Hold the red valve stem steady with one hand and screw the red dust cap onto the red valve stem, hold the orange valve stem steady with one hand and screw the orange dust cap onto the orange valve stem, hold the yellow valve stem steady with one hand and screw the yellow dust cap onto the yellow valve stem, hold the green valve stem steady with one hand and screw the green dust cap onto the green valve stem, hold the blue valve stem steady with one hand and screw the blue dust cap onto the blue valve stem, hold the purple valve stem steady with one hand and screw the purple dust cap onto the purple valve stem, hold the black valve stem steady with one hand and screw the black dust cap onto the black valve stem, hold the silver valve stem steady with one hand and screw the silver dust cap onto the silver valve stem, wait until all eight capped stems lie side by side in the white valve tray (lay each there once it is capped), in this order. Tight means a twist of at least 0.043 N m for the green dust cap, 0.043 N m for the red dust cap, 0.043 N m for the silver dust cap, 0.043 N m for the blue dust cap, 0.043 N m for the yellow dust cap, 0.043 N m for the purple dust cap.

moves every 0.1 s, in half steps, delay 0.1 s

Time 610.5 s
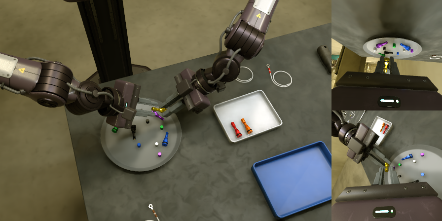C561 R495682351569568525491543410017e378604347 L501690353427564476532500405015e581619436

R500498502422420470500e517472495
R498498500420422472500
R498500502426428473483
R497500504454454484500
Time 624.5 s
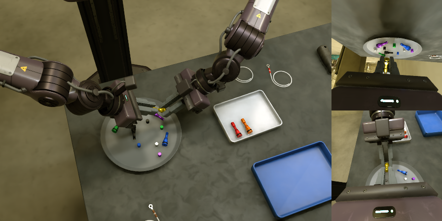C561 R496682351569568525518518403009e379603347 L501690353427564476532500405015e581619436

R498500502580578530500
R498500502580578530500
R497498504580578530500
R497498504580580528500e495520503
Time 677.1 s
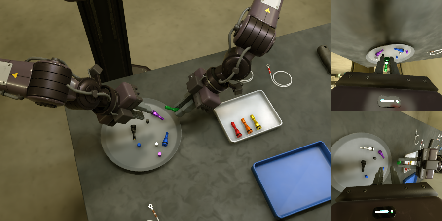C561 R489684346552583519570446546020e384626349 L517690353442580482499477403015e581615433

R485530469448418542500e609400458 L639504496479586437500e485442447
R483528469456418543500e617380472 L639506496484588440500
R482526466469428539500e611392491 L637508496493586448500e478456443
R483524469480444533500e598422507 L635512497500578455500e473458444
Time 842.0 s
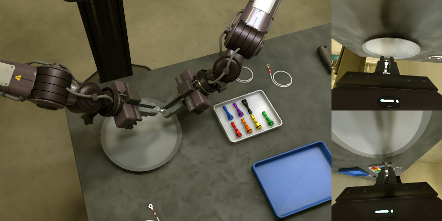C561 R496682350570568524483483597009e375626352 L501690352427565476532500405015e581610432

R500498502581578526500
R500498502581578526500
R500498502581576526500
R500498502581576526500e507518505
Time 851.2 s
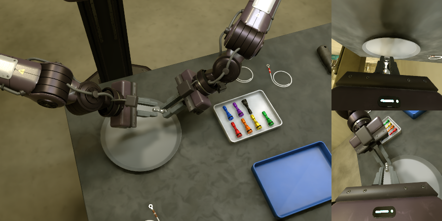C561 R496682350570567525515520403017e378606347 L501690352428565476532500405015e581610432

R500500502420422472500
R500500502425428475483
R498498502452456483500
hold
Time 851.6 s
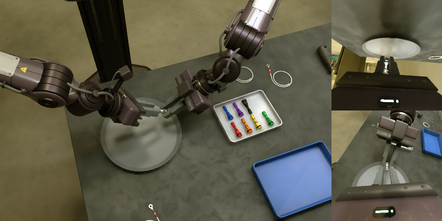C561 R496682350570567524558467425016e380601347 L501690352428565476532500405015e581610432

R498498502498498500500
hold
hold
R500500502506506501500
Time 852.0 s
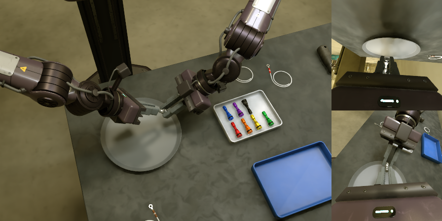C561 R496682350570567525559466426009e380600347 L501690352428565476532500405015e581610432

R498500502534534512500
R498498502565564524500e496520501 Le499500496
R498500502579576526500
R498500502581578526500
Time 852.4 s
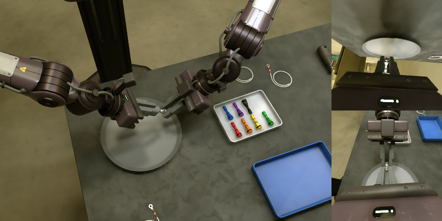C561 R496682350570567524525509404009e378605347 L501690352428565476532500405015e581610432

R498498502580578528500
R500500502580578528500
R500500502581578526500e500524502
R498498502581578526500
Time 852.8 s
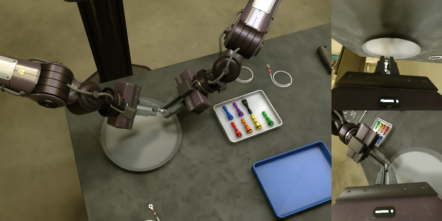C561 R496682350570567524463563432009e377611348 L501690352428565476532500405015e581610432

R497498504580578528500
R499500504581578526500
R499498504583578527500
R499498504583576527500
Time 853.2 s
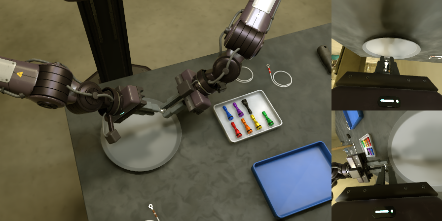C561 R496682350570568524429569512009e375617350 L501690352427565476532500405015e581610432

R499498504581576526500e504520503
R499498504581578526500
R499498504581578526500
R499498504583576527500
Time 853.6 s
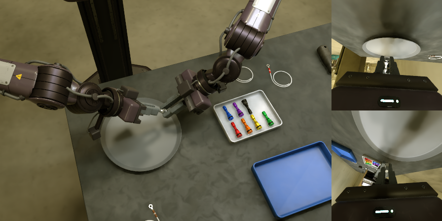C561 R496682350570568524449524582009e375623351 L501690352427564476532500405015e581610432

R500498502583576527500
R500498502580578528500
R500498502580578528500e505520505
R500498502581578526500
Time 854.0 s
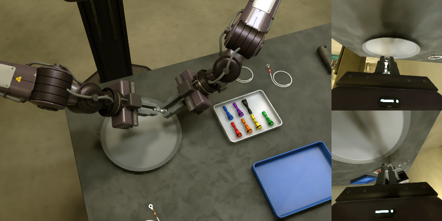C561 R496682350569568524507461592009e375628353 L501690352427564476532500405015e581610432

R500498502581578526500
R500498502581578526500
R500498502583578527500e505522507
R500498502577572524514
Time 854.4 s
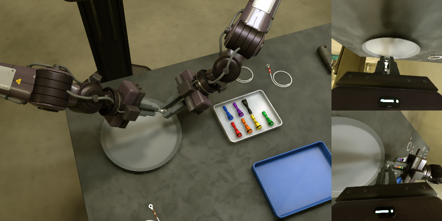C561 R496682351569568524560427532009e376633355 L501690352428565476532500405015e581610432

R500498502546544514508
hold
R500498502502502500500
hold
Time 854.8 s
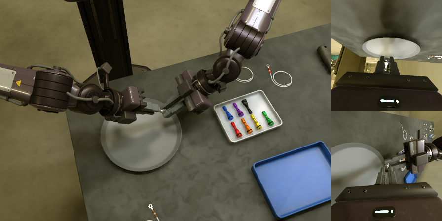C561 R496682351569568525569428504009e376635355 L501690352428565476532500405015e581610432

hold
hold
R498500502
hold
hold
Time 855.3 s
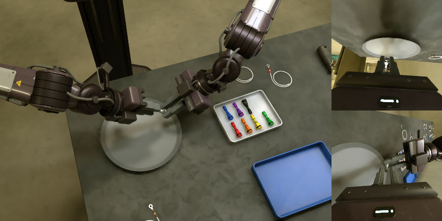C561 R496682351569568525569428504017e376635355 L501690352428565476532500405015e581610432

hold
R498498502464466487500
R498498502429434475500
R498498502420424472500e498470487
R500500502420422472500
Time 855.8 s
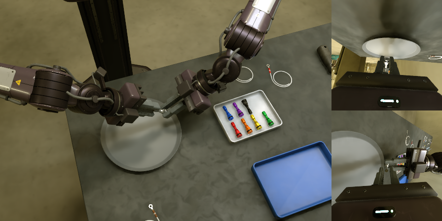C561 R496682351570567524551429549017e375631354 L501690352428565476532500405015e581610432

R500498502419422474500
R498498500419422474500
R498498502420422472500
R498500502420422472500
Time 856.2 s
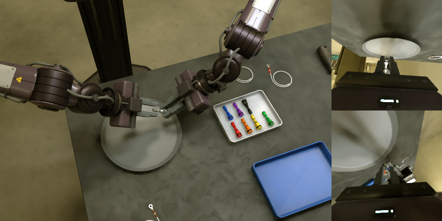C561 R496682350570567525492473596017e375626352 L501690352428565476532500405015e581610432

R498498502418422471500
R498498502418422471500e502468490
R500498502420422472500
R500498502419424474500
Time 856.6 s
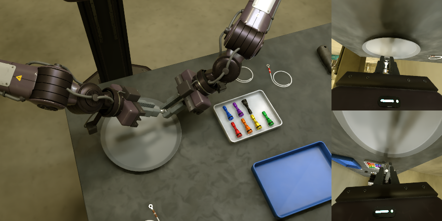C561 R496682350570567525440537571017e375620350 L501690352428565476532500405015e581610432

R498500502418422471500
R498498502420422472500
R498498502420422472500
R500498502420422472500
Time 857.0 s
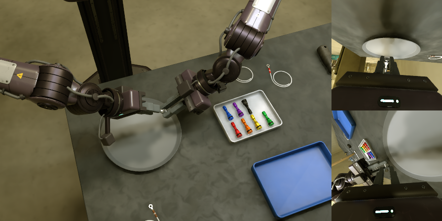C561 R496682350570567525432573493017e376615349 L501690352428565476532500405015e581610432

R500498502420422472500e507470493
R500498502418422471500
R498498502418422471500
R498500502420424472500
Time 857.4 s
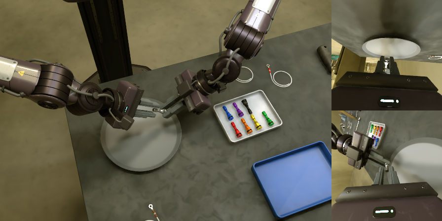C561 R496682351570567525476554420017e377609348 L501690352428565476532500405015e581610432

R498500502420424472500e514468492
R498498502419422474500
R500498502419422474500
R498500502425428475483
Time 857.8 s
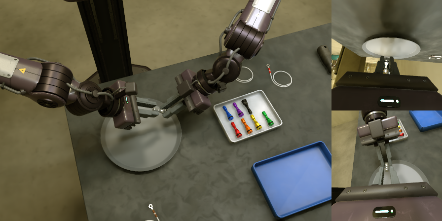C561 R496682351569568525537495407017e380602347 L501690352428565476532500405015e581610432

R498498502454456484500
R498498502485484493500
hold
hold
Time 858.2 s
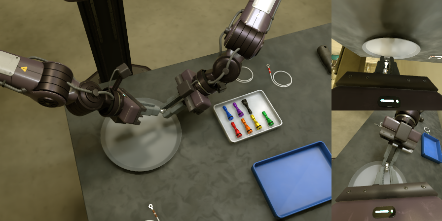C561 R496682351570567525559466426009e380600347 L501690352428565476532500405015e581610432

hold
R500500502506506503500
R500500502534534512500
R498498502565564524500
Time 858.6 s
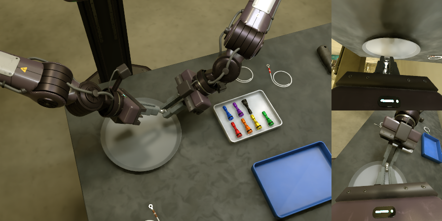C561 R496682351570567525555472421009e380602347 L501690352428565476532500405015e581610432

R498498502578576528500
R498500502581578526500
R498500502581578526500e496528501
R500500502580578528500
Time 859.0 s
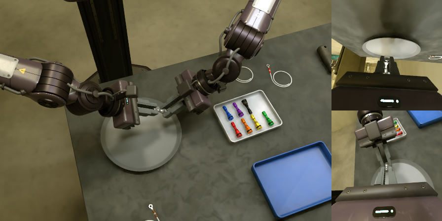C561 R496682350570567524501533406009e377608348 L501690352428565476532500405015e581610432

R500498502580578528500
R499498504581578526500
R497500504581578526500
R497500504583576527500e499520504
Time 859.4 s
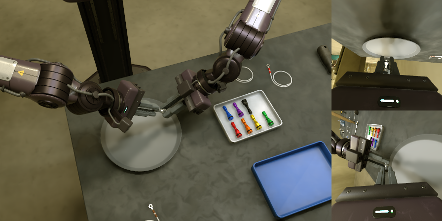C561 R496682350570568524444572458009e376615349 L501690352428565476532500405015e581610432

R500498502583576527500
R499498504580576528500
R499498504580578528500
R499498504581578526500
